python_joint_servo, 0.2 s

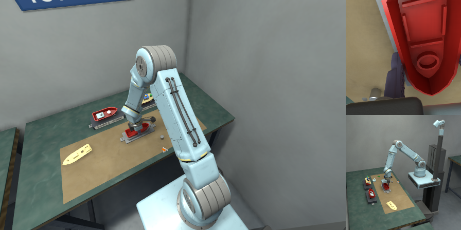R joints 4 44 17 114 -35 30 -65, 519 73 34, 0 0 -100, 100 1 0, 56. Torso joints 528. Base. Camera 8 145 714, 58 -34 -74, -50 -86 0
arm.servo_j([0.065, 0.772, 0.296, 1.994, -0.609, 0.517, -1.127])
arm.gripper.move(0.056)
torso.move(0.528)
base.move(0.000, 0.000, 0.000)

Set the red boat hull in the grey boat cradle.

arm.servo_j([0.064, 0.774, 0.294, 1.994, -0.610, 0.515, -1.125])
arm.gripper.move(0.068)
